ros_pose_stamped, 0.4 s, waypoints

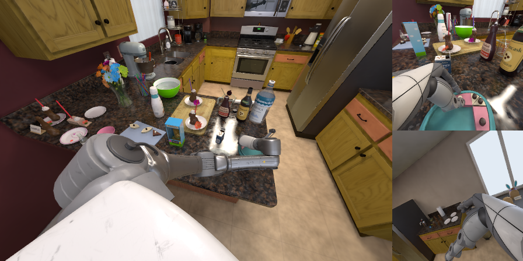R 443 -396 667, 89 20 -42, 27 -95 13, 104, tips 9 -10 133, 25 112 135, 7 113 135, -11 113 131. L 719 198 49, 54 15 -83, 30 -95 2, 6, tips 16 -34 135, 17 -65 136, 7 -47 74, -11 -44 65. Base. Head 43 45. Camera 114 53 700, 51 48 -71, 69 -73 0
right_pose: {position: {x: 0.4426, y: -0.3959, z: 0.6670}, orientation: {x: -0.828, y: -0.151, z: -0.540, w: 0.022}}
right_gripper: {position: 0.1037}
right_thumb: {thumb_x: 0.0088, thumb_y: -0.0100, thumb_z: 0.1331}
right_index: {index_x: 0.0249, index_y: 0.1122, index_z: 0.1349}
right_middle: {middle_x: 0.0065, middle_y: 0.1127, middle_z: 0.1353}
right_ring: {ring_x: -0.0114, ring_y: 0.1131, ring_z: 0.1313}
left_pose: {position: {x: 0.7187, y: 0.1976, z: 0.0493}, orientation: {x: -0.945, y: -0.147, z: -0.289, w: 0.036}}
left_gripper: {position: 0.0058}
left_thumb: {thumb_x: 0.0157, thumb_y: -0.0338, thumb_z: 0.1351}
left_index: {index_x: 0.0169, index_y: -0.0646, index_z: 0.1357}
left_middle: {middle_x: 0.0072, middle_y: -0.0470, middle_z: 0.0737}
left_ring: {ring_x: -0.0107, ring_y: -0.0443, ring_z: 0.0652}
base: {forward: 0.0000, left: 0.0000, turn_left: 0.000}
head: {pan: 0.757, tilt: 0.792}

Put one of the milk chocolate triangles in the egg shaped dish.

right_pose: {position: {x: 0.4426, y: -0.3952, z: 0.6670}, orientation: {x: -0.827, y: -0.152, z: -0.540, w: 0.022}}
left_pose: {position: {x: 0.6835, y: 0.2057, z: 0.0793}, orientation: {x: -0.945, y: -0.150, z: -0.289, w: 0.037}}
left_gripper: {position: 0.0103}
left_thumb: {thumb_x: 0.0151, thumb_y: -0.0314, thumb_z: 0.1346}
left_index: {index_x: 0.0162, index_y: -0.0697, index_z: 0.1354}
left_middle: {middle_x: 0.0068, middle_y: -0.0470, middle_z: 0.0767}
left_ring: {ring_x: -0.0107, ring_y: -0.0432, ring_z: 0.0703}
base: {forward: -0.0001, left: -0.0003, turn_left: -0.001}
head: {pan: 0.756, tilt: 0.792}
